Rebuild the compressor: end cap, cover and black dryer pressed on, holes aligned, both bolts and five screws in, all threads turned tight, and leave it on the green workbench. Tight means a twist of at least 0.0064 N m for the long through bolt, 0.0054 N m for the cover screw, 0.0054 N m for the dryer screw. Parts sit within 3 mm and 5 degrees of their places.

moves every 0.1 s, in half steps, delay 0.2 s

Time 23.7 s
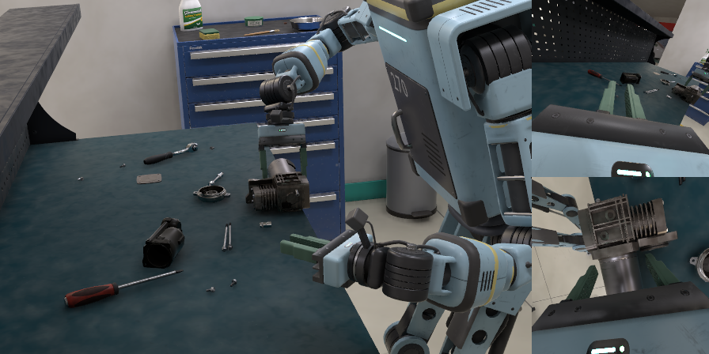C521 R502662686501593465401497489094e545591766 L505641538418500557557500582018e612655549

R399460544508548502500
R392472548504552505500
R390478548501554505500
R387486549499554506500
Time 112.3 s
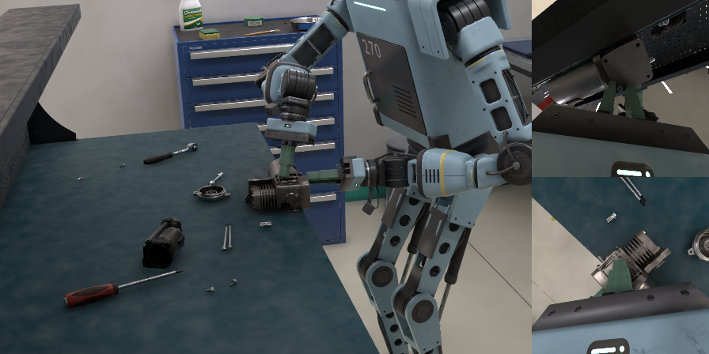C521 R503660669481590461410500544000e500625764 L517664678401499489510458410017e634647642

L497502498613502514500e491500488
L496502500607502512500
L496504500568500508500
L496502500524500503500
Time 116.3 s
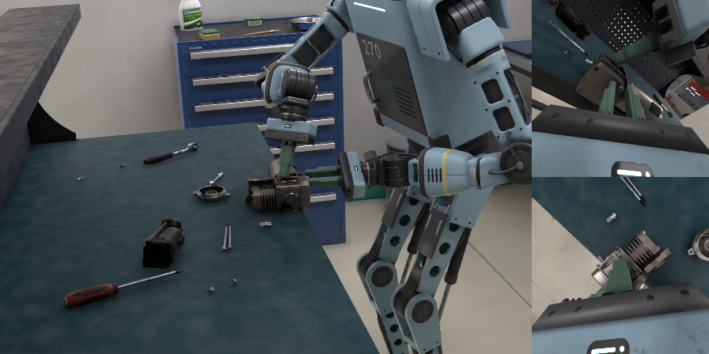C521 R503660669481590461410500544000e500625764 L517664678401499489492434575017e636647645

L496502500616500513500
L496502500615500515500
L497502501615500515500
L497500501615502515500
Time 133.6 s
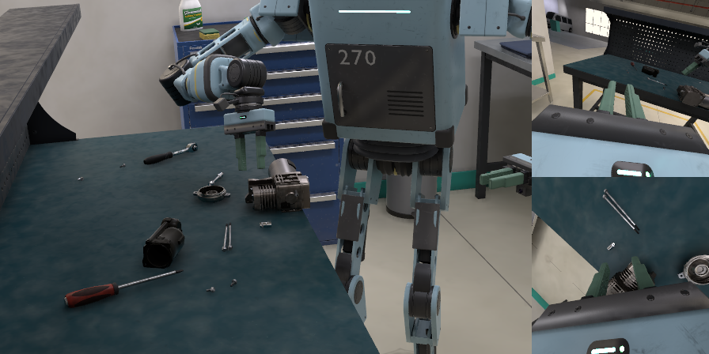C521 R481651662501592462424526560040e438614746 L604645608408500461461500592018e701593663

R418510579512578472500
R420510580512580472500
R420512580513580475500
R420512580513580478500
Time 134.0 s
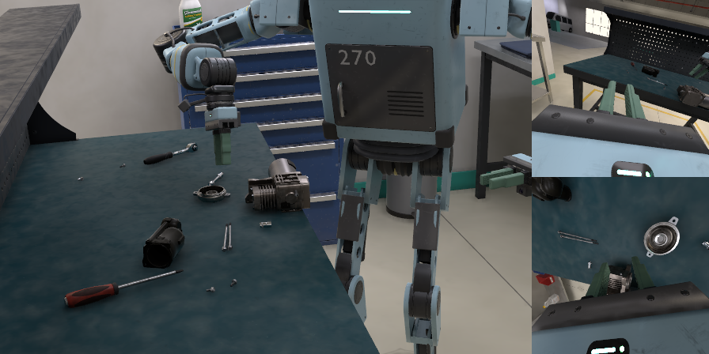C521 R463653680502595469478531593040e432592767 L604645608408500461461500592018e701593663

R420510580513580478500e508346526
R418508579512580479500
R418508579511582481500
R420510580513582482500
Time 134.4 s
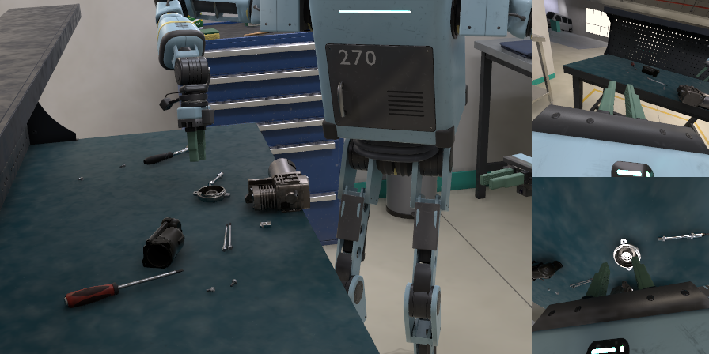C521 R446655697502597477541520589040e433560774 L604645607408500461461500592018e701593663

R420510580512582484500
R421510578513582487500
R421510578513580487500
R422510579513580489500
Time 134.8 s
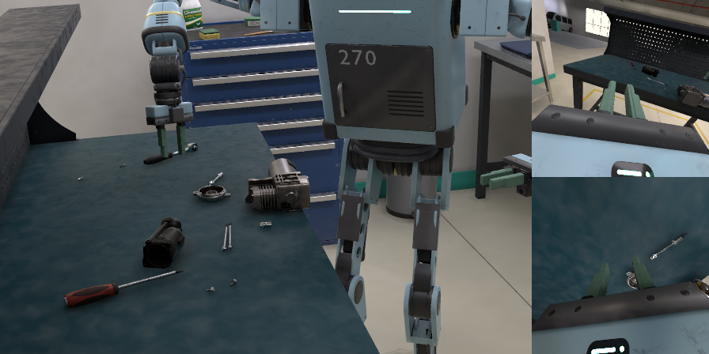C521 R428657715502599484588506547040e438548776 L604645608408500461461500592018e701593663

R421510581512582491500
R421510581513584494500
R421510578513582494500
R421510578512582496500e495518504
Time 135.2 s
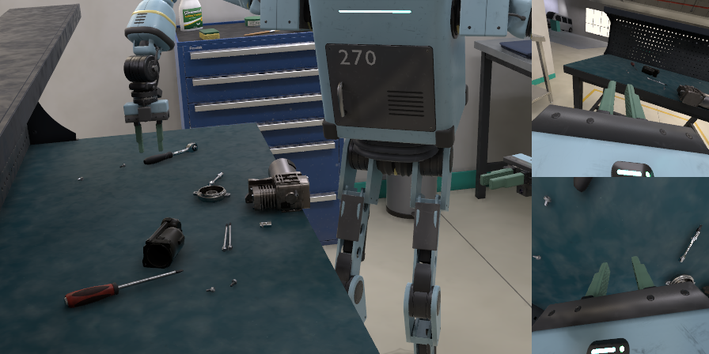C521 R411659733502600491599497486040e439546777 L604645608408500461461500592018e701593663

R424510576513580498500e492524502
R435508566513570498500
R446508556510558499500e489516487
R452506548509550501500e486506468
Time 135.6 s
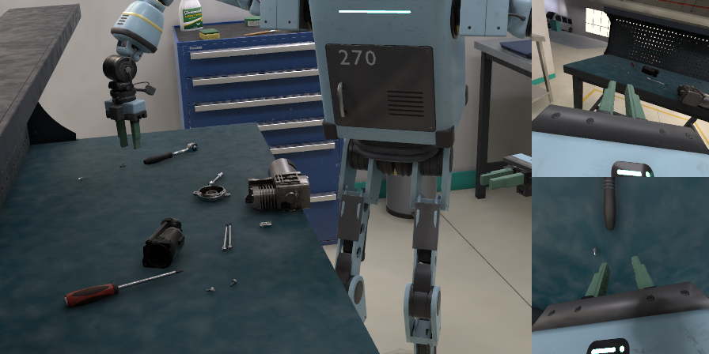C521 R395661749503600499574497432040e437550778 L604645608408500461461500592018e701593663

R467504532506532501500e490500471
R487500511502512501500e497498486
hold
hold
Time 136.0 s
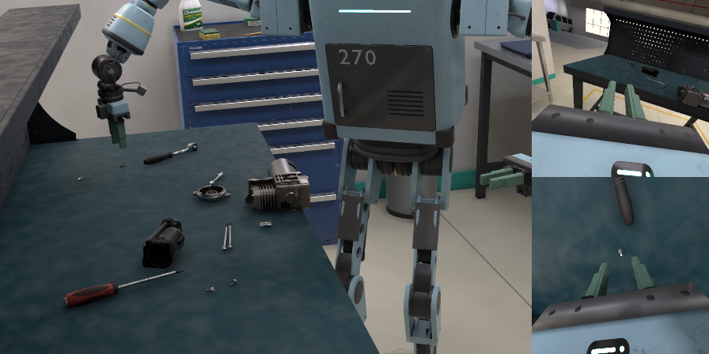C521 R388662756503600502554500416040e435551773 L604645607408500461461500592018e701593663

hold
hold
R492534493500498500478
R486566489e480560486
R489572491500498500500e481562484
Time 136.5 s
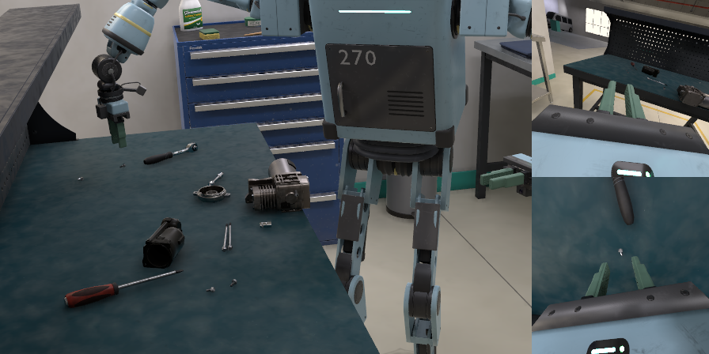C521 R387663756503600502555500416037e434554773 L604645607408500461461500592018e701593663

R493556496e489548491
R498530499
R502510501
hold
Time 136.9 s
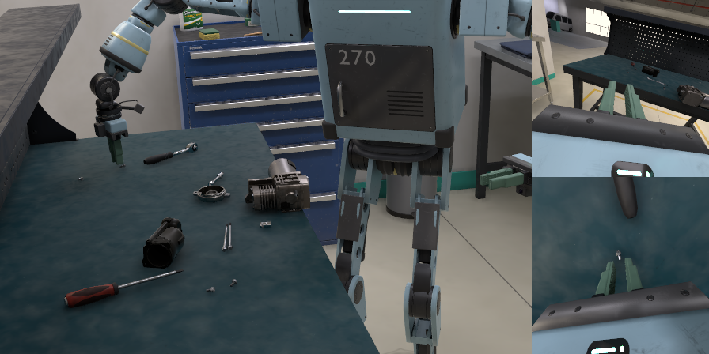C521 R385677754503600502555500417018e432564770 L604645608408500461461500592018e701593662

R500500500
hold
hold
hold
R499500497
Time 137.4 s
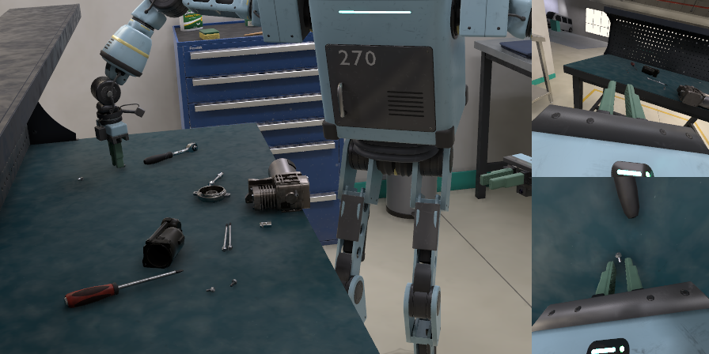C521 R385677754503600502556500417018e432564771 L604645608408500461461500592018e701593662

hold
R500500500
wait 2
R500502500
R500504500
R500508500
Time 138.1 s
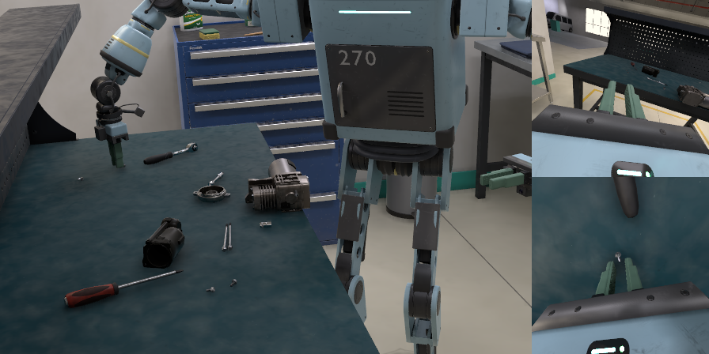C521 R385677754503600502556500417018e432565771 L604645608408500461461500592018e701593662

R500508500
R502508501
R502508501
R499508502
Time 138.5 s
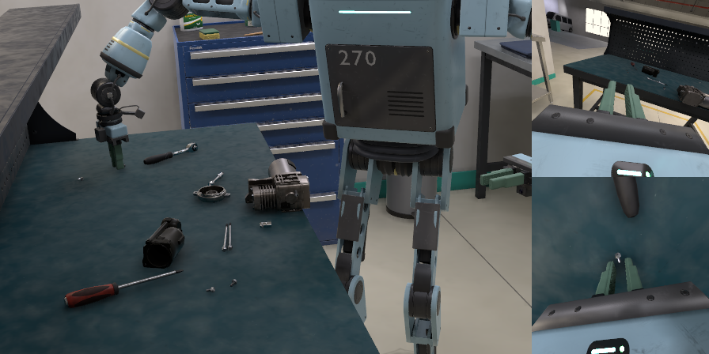C521 R385678754503600502556500417018e432566771 L604645608408500461461500592018e701593662

R500500500
hold
hold
hold
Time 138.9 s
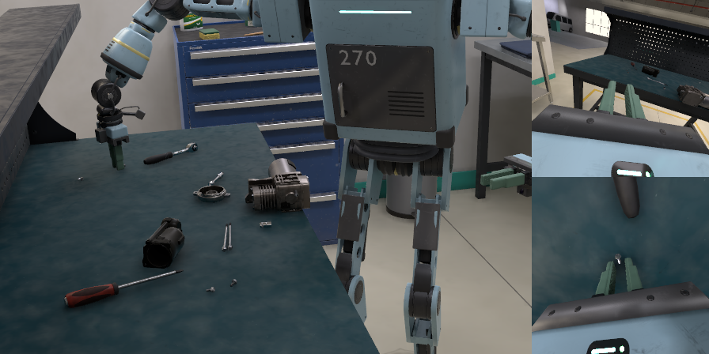C521 R385679754503600502556500417018e432566771 L604645608408500461461500592018e701593662

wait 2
R500498500
hold
R500498500
R500500500502500501482
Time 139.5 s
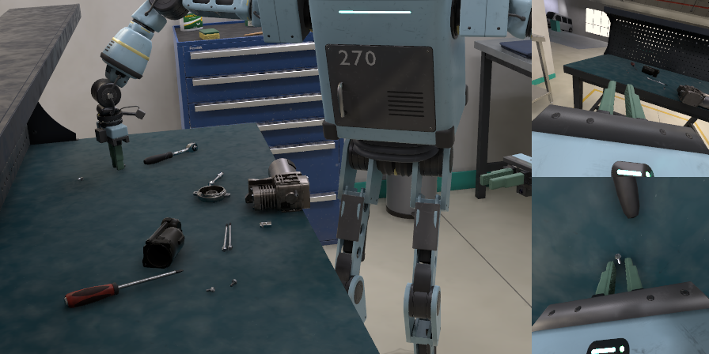C521 R385678754503600502556500417018e432566771 L604645608408500461461500592018e701593662

R500500500
hold
hold
hold
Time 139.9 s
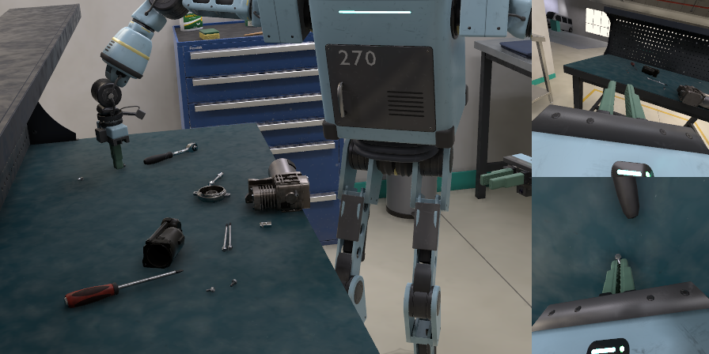C521 R386678754502600503556501417003e432565771 L604645607408500461461500592018e701593662

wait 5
R502466501498500499500
R502438501e504438481
R500450500e503454483
Re501486494
R502502501499502497500
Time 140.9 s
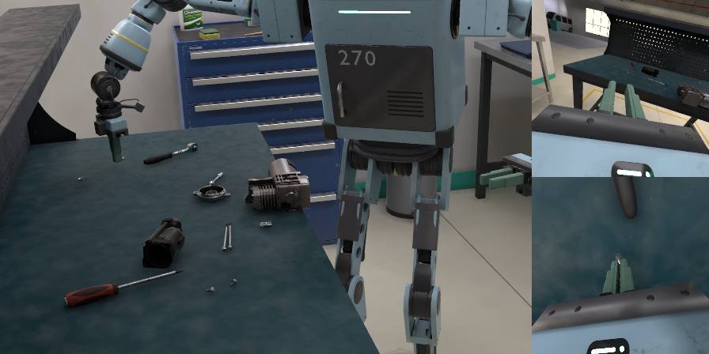C521 R386670754502600502556500417003e432557768 L604645608408500461461500592018e701593663

R499500502
R499500502500500500500
hold
hold
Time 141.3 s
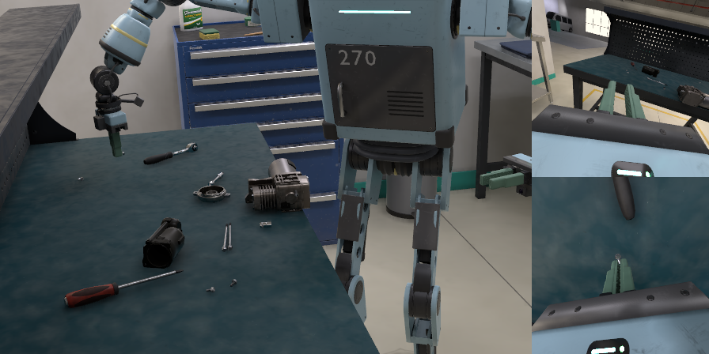C521 R386670755504600502555499417003e432557768 L604645608408500461461500592018e701593663

R501500498500496500500
R501500498500494500500
R501498498500490500500
R501496498500488500500
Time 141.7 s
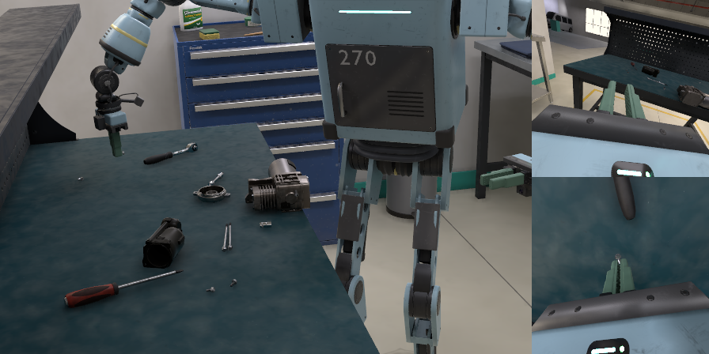C521 R386670754503600502556499417003e432557768 L604645608408500461461500592018e701593663

R503496499500484500500
R504496498500480500500
R504496498500478500500
R504494498500476500500
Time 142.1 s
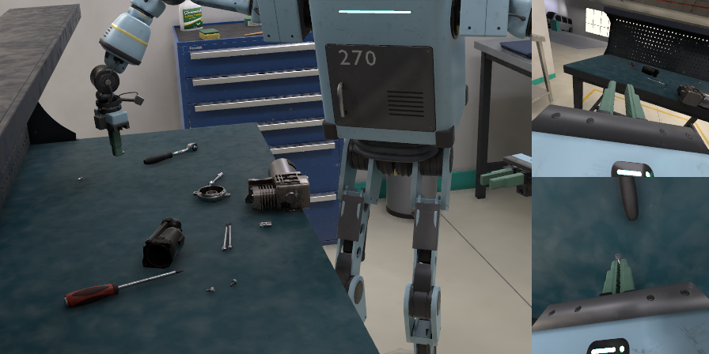C521 R386669754503600502564500423003e433556768 L604645607408500461461500592018e701593663

R505494496500472500500
R505492496500468500500
R507492497500466500500
R507492497500462500500
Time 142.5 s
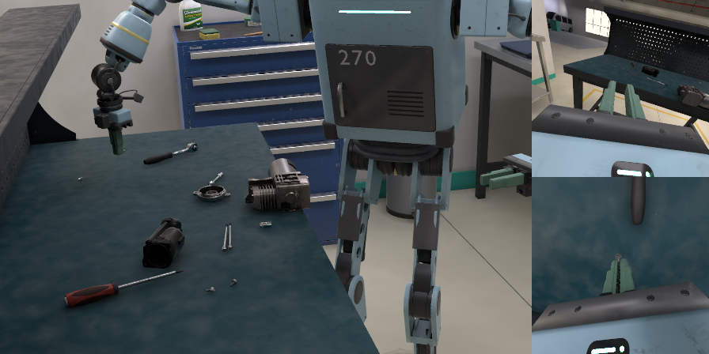C521 R387668753502600503577500436003e433554768 L604645608408500461461500592018e701593663

R508492495500460500500
R507490497500458500500
R507490497500456500500
R508490495500452500500
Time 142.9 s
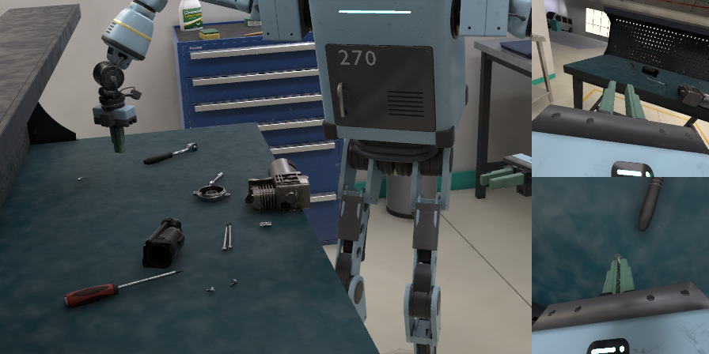C521 R389666753501600503594500465003e434551769 L604645608408500461461500592018e701593663

R509490496500450500500
R509488496500448500500
R509488496500448500500
R508488498500446500500
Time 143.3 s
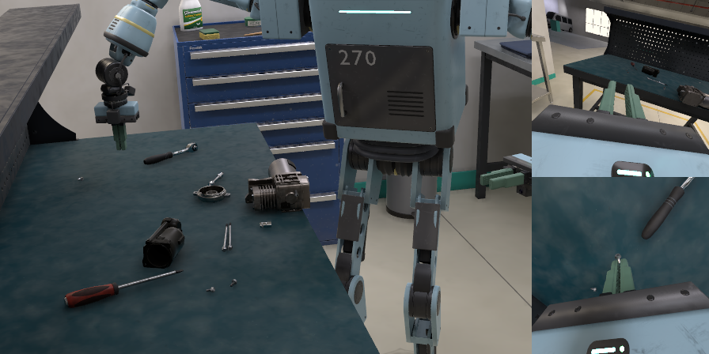C521 R391663752499600504600501502003e435549771 L604645608408500461461500592018e701593663

R509488496500444500500
R508488498500442500500
R508488498500440500500
R511488497500440500500
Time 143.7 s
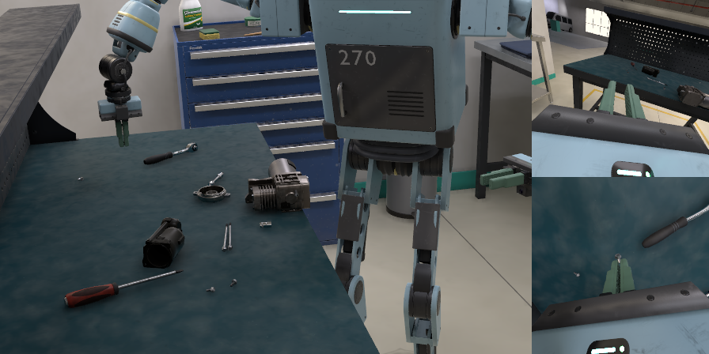C521 R393661751497600503590501543003e437546773 L604645608408500461461500592018e701593663

R511488497500440500500
R510488499500438500500
R510488499500438500500
R512488500501438498500
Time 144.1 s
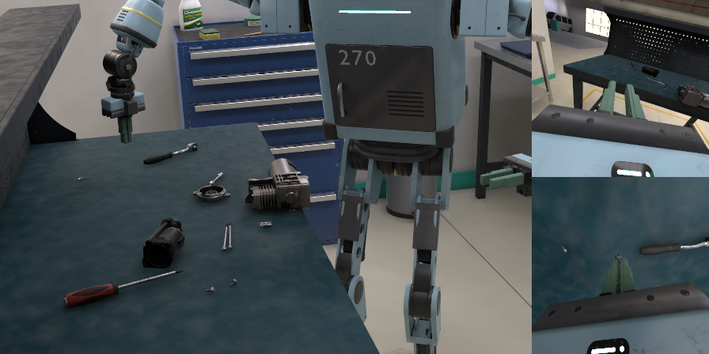C521 R395658751495600501562502579003e439543776 L604645607408500461461500592018e701593663

R512490500501436498500
R510490499500436500500
R510488499500438500500
R512488500500438500500
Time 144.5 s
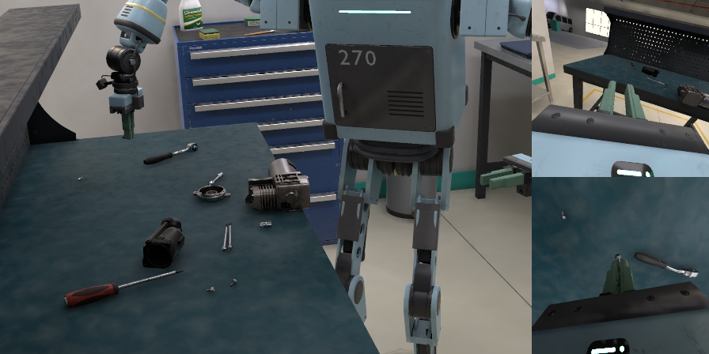C521 R397655751495600500517501598003e441542779 L604645608408500461461500592018e701593663

R513490501498436499500
R512490500498436499500
R512490500500436500500
R513492501500436500500e512504523
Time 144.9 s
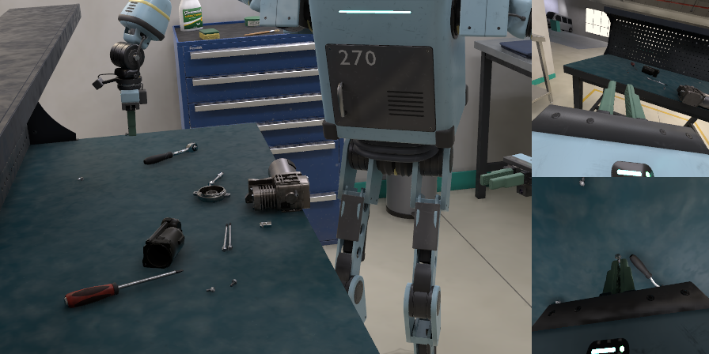C521 R400653751496600497470502595003e444541784 L604645607408500461461500592018e701593663

R511492502500436500500e512508526
R512492503500436500500e512506523
R512490503500436500500e511504521
R512492500500438500500e509504520
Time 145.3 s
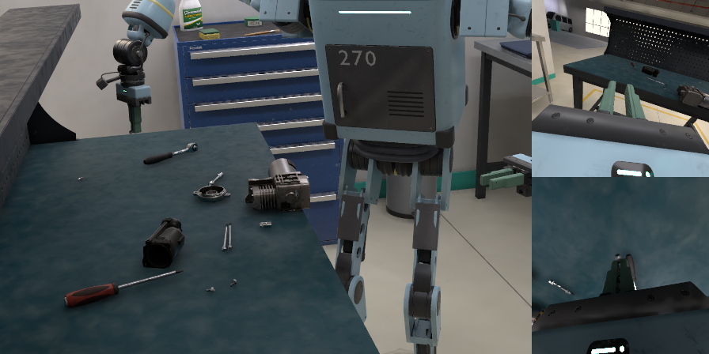C521 R402651751497600495428501570003e447542789 L604645608408500461461500592018e701593662

R513494501501438498500e509506517
R512492503500436500500e509506517
R512492503500436500500e510506518
R511492502500438500500e509508517
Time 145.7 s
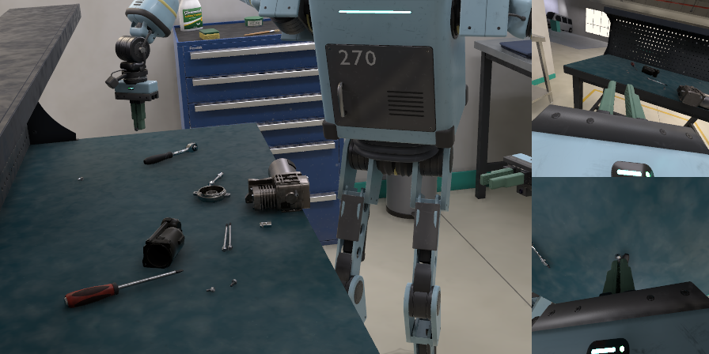C521 R405649751499600495404501528003e449543793 L604645608408500461461500592018e701593662

R512496500500438500500e507510516
R512494500500438500500e507508516
R512494503500440500500e508508514
R512496503500440500500e508508514
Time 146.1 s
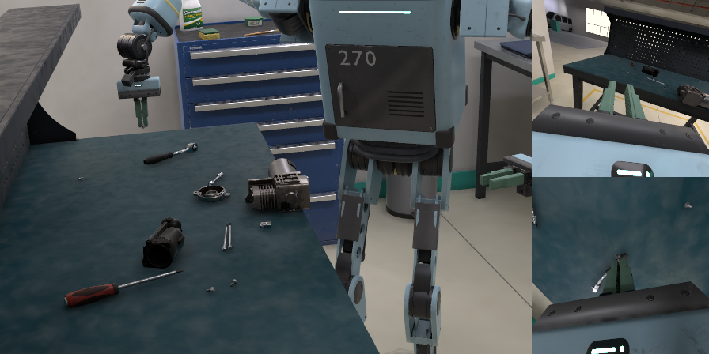C521 R408648752501600495402500481003e451545796 L604645607408500461461500592018e701593663

R512496503500442500500e506510513
R511496502500442500500e506510513
R511498502500442500500e506510510
R512496500500444500500e506510510
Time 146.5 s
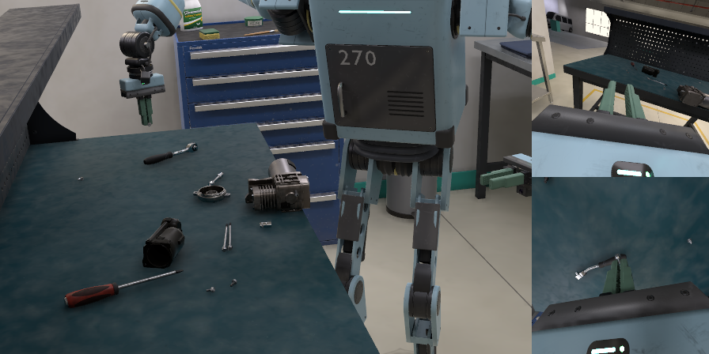C521 R411646752503600496420499439003e453547799 L604645607408500461461500592018e701593663

R509496501500446500500e506510510
R511498502501448498500e504510509
R511498502500450500500e504508509
R509496501500452500500e504508509
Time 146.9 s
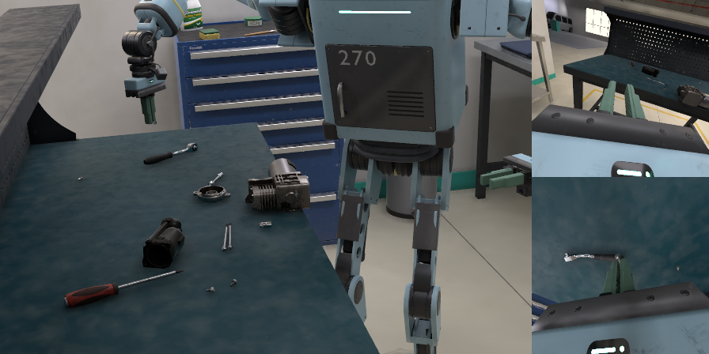C521 R413646752504600497448499414003e454548801 L604645608408500461461500592018e701593662

R507498500500454500500e505508508
R508500498502456501500
R507498500500458500500e505508508
R507498500500460500500
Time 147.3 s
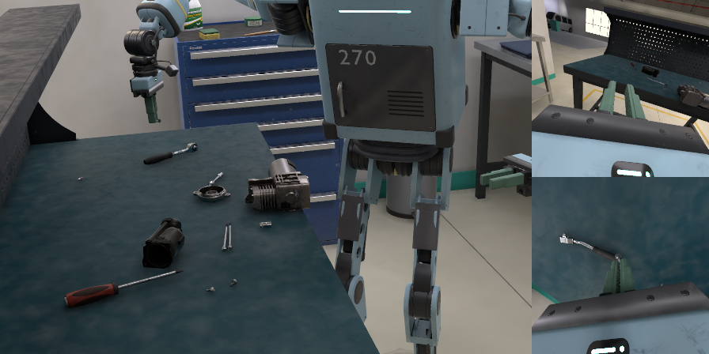C521 R415646753504600499488500401003e455550803 L604645608408500461461500592018e701593662

R507500500500462500500e504510509
R507500500500464500500
R505498499500468500500e503508507
R504498500500470500500
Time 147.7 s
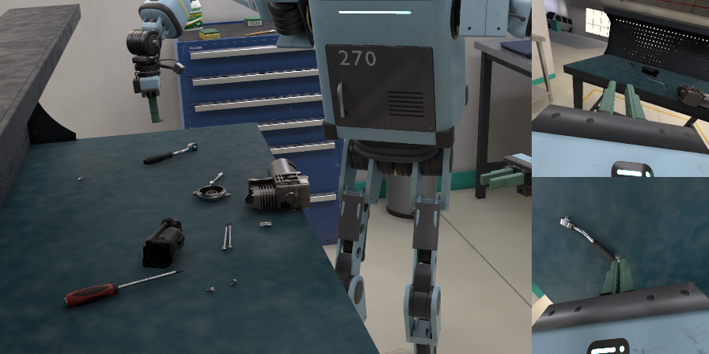C521 R417645752504600500518500402003e456552805 L604645607408500461461500592018e701593662

R505500499500472500500
R505500499500476500500e502508504
R503500499500480500500
R503500499500482500500
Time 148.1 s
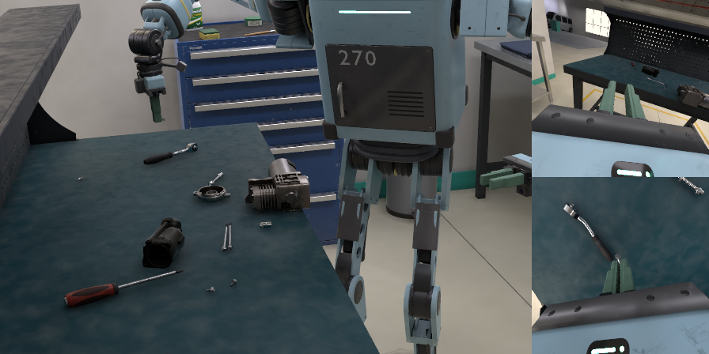C521 R418645752503600501540500408003e456554806 L604645608408500461461500592018e701593662

R504500500500484500500
R503500499500486500500e501506505
R502500501500490500500
R500500500500494500500
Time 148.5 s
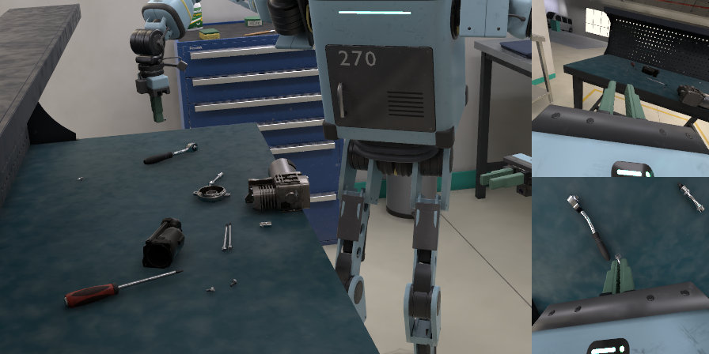C521 R419645752503600502552500414003e457554806 L604645607408500461461500592018e701593662

R501500498500496500500
hold
hold
hold
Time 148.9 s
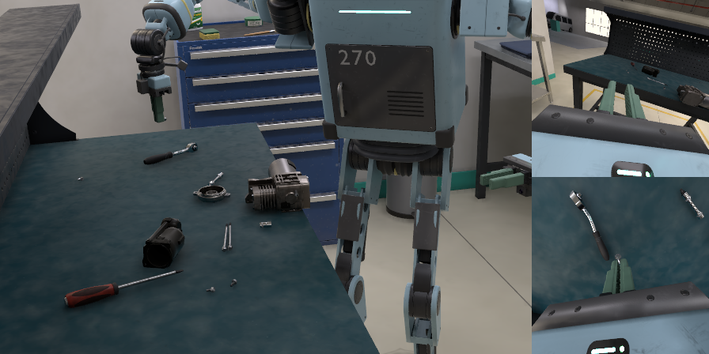C521 R419645752503600502555500417003e457555807 L604645608408500461461500592018e701593663

R499534502
R499562502
R499546502
hold
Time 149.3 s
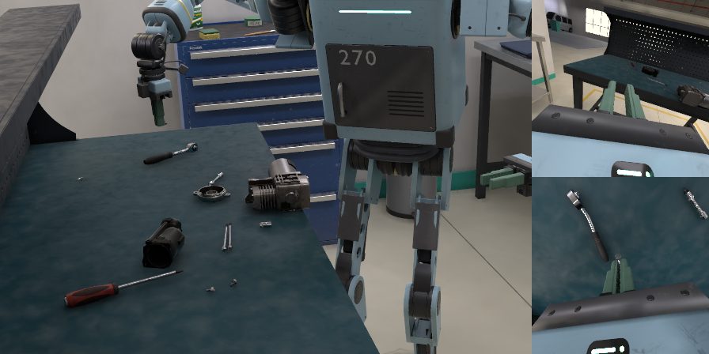C521 R419652752503600502555500417003e454556805 L604645608408500461461500592018e701593663

R502500501
hold
hold
B499500494
